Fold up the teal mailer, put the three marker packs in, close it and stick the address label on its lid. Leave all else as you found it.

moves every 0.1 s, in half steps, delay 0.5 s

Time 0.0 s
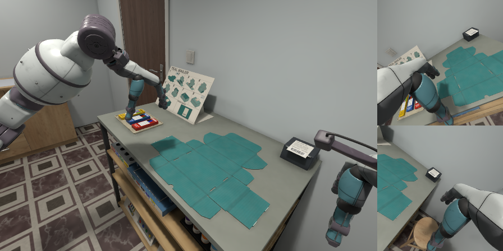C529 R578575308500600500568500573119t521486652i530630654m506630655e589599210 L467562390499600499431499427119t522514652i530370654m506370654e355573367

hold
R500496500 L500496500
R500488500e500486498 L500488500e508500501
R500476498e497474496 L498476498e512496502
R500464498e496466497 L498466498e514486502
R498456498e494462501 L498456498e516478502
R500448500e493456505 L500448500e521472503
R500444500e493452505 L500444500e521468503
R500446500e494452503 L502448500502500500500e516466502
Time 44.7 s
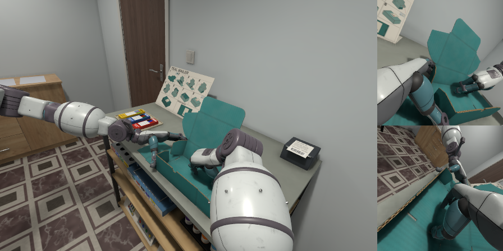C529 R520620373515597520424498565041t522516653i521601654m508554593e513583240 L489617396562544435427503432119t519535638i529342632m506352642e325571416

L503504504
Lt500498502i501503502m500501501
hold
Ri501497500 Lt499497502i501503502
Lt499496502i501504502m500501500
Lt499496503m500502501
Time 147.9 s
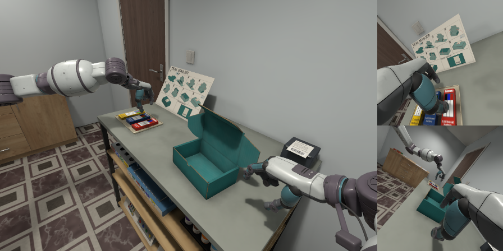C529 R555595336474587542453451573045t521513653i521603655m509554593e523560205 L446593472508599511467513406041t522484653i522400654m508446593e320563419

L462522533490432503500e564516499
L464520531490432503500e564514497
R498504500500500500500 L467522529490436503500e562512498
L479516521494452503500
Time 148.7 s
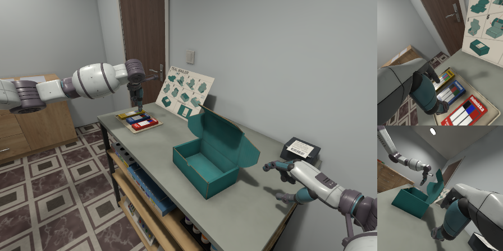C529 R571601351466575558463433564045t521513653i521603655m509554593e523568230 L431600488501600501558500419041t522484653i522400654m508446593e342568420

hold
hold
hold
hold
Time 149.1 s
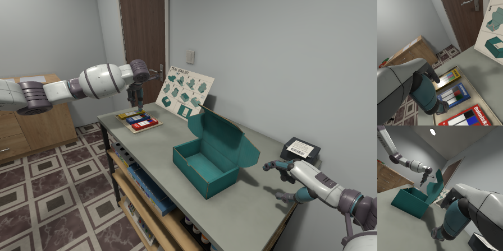C529 R571601352466574558463433564045t521513653i521603655m509554593e523568230 L429602489500600500567500425041t522484653i522400654m508446593e345568420

L500500500
R500500500
L498498498
R502498502 L498496498
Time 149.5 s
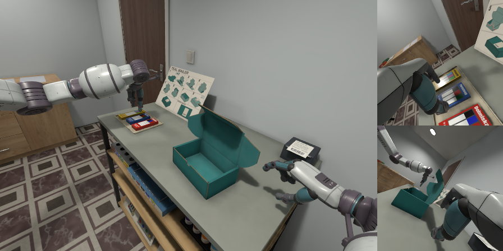C529 R571602352466574558463433564045t521513653i521603655m509554593e523568230 L430602489500600500566500425041t522484653i522400654m508446593e345568420

hold
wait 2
L502534502
L505566505
L504584503
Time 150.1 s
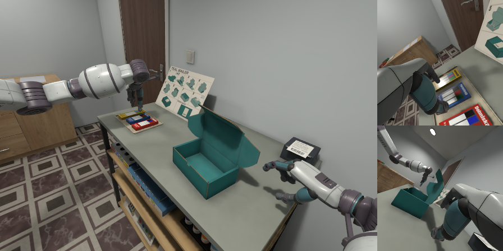C529 R571601352466574558463433564045t521513653i521603655m509554593e523568231 L429601489500600500566500425041t522484653i522400654m508446593e345568420

L503574504
L502558500e497516490
L500542500
L498518500
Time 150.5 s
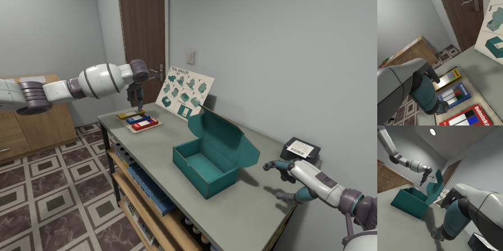C529 R571601352466574558463433564045t521513653i521603655m509554593e523568231 L430605489500600500566500425041t522484653i522400654m508446593e346571418

L500508500500502500500
L500504500
hold
Lt500498500i500502500
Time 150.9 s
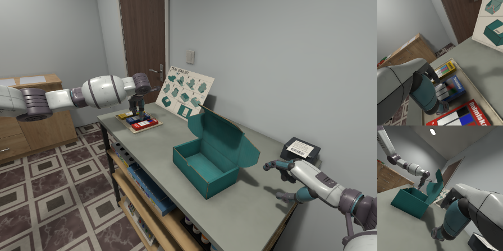C529 R571601352466575558463433564045t521513653i521603655m509554593e523568231 L430619489500600499566500425041t522484653i522400654m508446593e346575416

Lt500495500i500505500
hold
Lt500495500i500505500
Lt499496500i500505500
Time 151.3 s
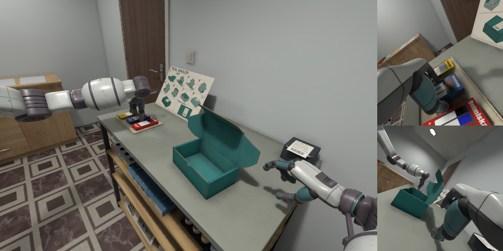C529 R571601352466574558463433564045t521513653i521603655m509554593e523568231 L430621489500600500566500425041t522484653i521400654m508446593e346575416

Lt500496500
Lt500499500i500501500
Lt501496500i501505500m500500498
Lt500492499i501509499m501501496
Lt500490499i501511499
Lt500489499i501511499m500500496
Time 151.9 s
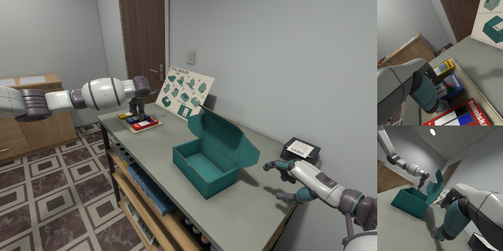C529 R571601352466574558463433564045t521513653i521603655m509554593e523568231 L430621489500600500566500425035t521480653i521404655m508446593e346575416

Lm500500496
Lt501489499i502511499m500500496
Lm500500496
L500500500
L500478498m500500496
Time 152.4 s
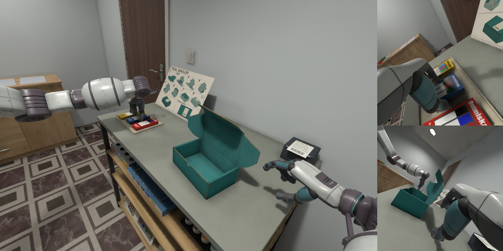C529 R571601352466574558463433564045t521513653i521603655m509554593e523568231 L430621489500600500566500425032t521479653i521406655m509447588e346575416

L501450496500502500500
L506424487500512500500
L514420470500526500500m500499498
L534434449500544500500e469476510
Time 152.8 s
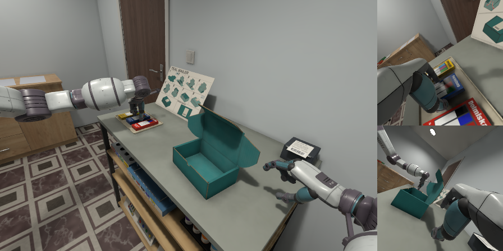C529 R571601352466574558463433564045t521513653i521603655m509554593e523568231 L430621489500600500566500425032t522479653i522406655m509446583e346575416

L551454431500556500500e469482508
L566468417498562500500e476490503
L572478408498564500500e486498500
L574482405498564498500e490500499
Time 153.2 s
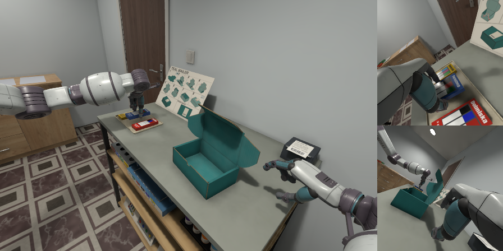C529 R571601352466574558463433564045t521513653i521603655m509554593e523568231 L432608486500600500559500419032t522479653i522406655m509446580e343571418

L568490408498564498500e490500499
L563494413498566498500e490500501
L564494417498566498500e494498501
L562496417498564498500e498500500
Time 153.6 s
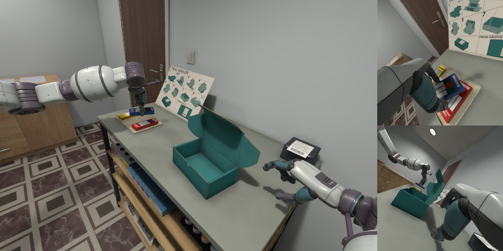C529 R571601352466574558463433564045t521513653i521603655m509554593e523568231 L443600470499600501521501402032t522479653i522406655m509445579e339569419

R500500500 L564494417500564498500e504498499
L563498415500564498500e508500501
L563498413498564498500
L564500409498562498500
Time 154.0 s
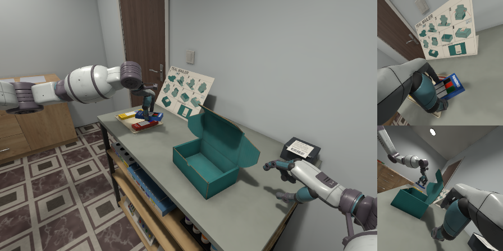C529 R571601352466574558463433564045t521513653i521603655m509554593e523568231 L457598452499600500475500403032t522479653i522406655m509445579e337569419

L566498406498556498500
L569500400498534498500
L569500396e575520486
L572502390
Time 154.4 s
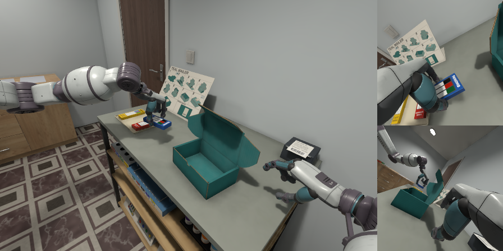C529 R571602352466574558463433564045t521513653i521603655m509554593e523568231 L469597435499600501435500424032t522479653i522406655m509445579e339569420

L573498393
L579504399498502500500
L587506410t502489498i500511498m500499499e605516468
L585508426e599510469
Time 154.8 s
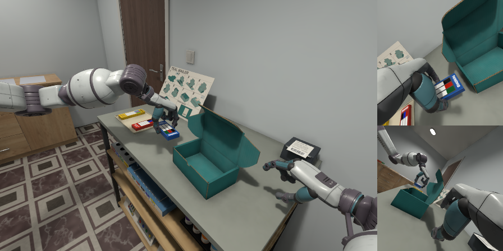C529 R571601352466575558463433564045t521513653i521603655m509554593e523568231 L483597414500600500418500443032t522479653i522406655m509445579e351572418

L575506444e583506471
L544506468
L517500488
hold
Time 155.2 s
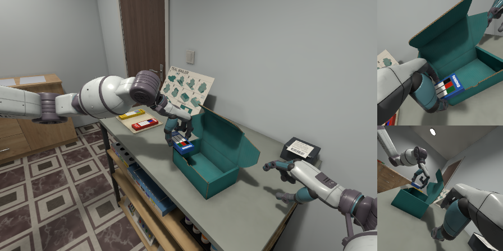C529 R571601352466574558463433564045t521513653i521603655m509554593e523568231 L499598394500600499417499444033t522479653i522406655m509445579e371577412

hold
hold
hold
L529508492
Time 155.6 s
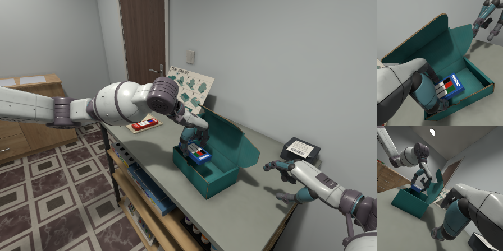C529 R572601352466574558463433564045t521513653i521603655m509554593e523568231 L510599386499600500417499444033t523479653i521406654m509444578e383577408

L553522487
L553552489
L534578499
L517586504t499489499e496526482
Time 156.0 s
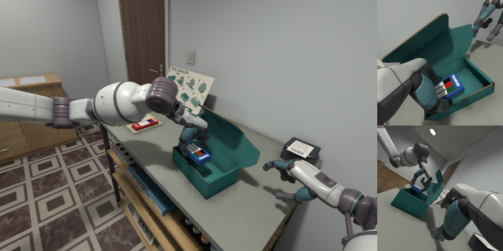C529 R571601352466574558463433564045t521513653i521603655m509554593e523568231 L509599386500600499417500444033t523479653i521406654m509444578e382578408

L509574505e492520487
L504556503
L502544500
L502522500
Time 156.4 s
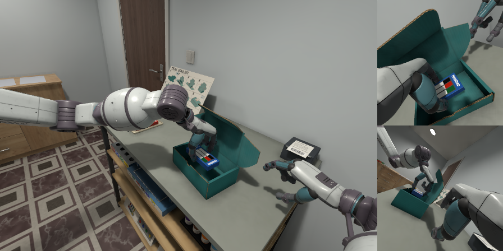C529 R572602352466574558463433564045t521513653i521603655m509554593e523568230 L519608384499600499417499444033t523479653i521406654m509444578e389581403

hold
hold
hold
L500500500
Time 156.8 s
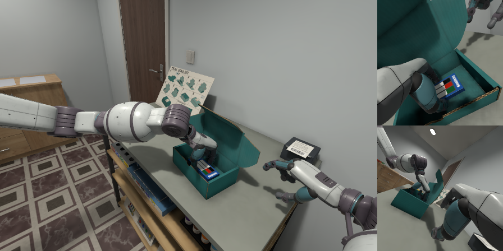C529 R571601352466575558463433564045t521513653i521603655m509554593e523568231 L520621385500600499417499444033t522479653i521406654m509444578e387584400

hold
hold
hold
L500502500t501490499i501509499
Lt500496500i500504500
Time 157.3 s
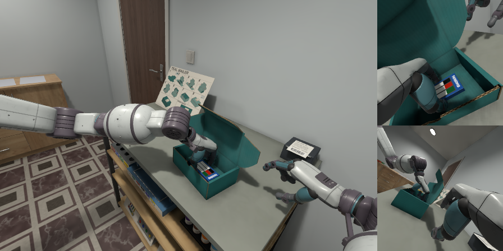C529 R571601352466574558463433564045t521513653i521603655m509554593e523568231 L520621385500600499417499444033t521479653i521406654m509444578e387585400

L500506500t500501500i500499500
hold
Lt500501500
Lt500501500i500499500
Lt500503500i500498500
Lt500504500i500497500
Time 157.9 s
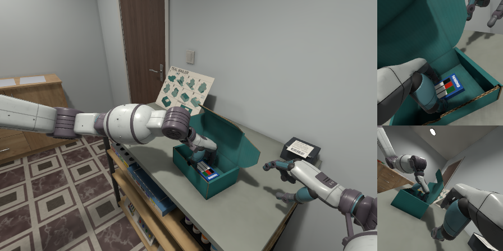C529 R571601352466574558463433564045t521513653i521603655m509554593e523568231 L520621385500600499417500444035t521480653i521405654m509444578e387585400

Lt500504500i500497500
Lt500505500i500497500
hold
L498500500
L498488500
L498458500
L496422499t500499500i500501500m500501505
L471404498t500498500m500502509e496464527
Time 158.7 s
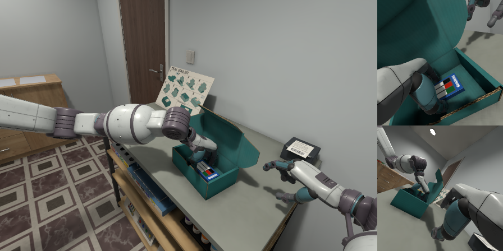C529 R571601352466574558463433564045t521513653i521603655m509554593e523568231 L520621385500600499417500444039t521483653i521402654m509444578e387585400

L441404500m500502509e473466536
L412428524t500498500m500500508e437474543
L398460550m500499506e409484544
L395484579e391484545
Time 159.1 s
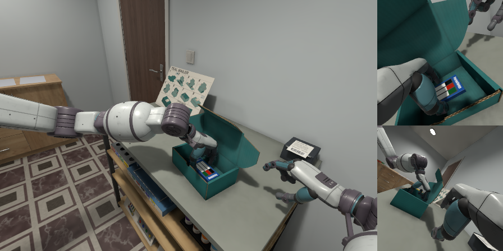C529 R571601352466574558463433564045t521513653i521603655m509554593e523568231 L520613385500600499417500444042t521485653i521401654m509445579e388583401

L402494594e388482539
L413498604m500500501e391476533
L422500609500500502500e401472527
L428502610500496502500e408472522
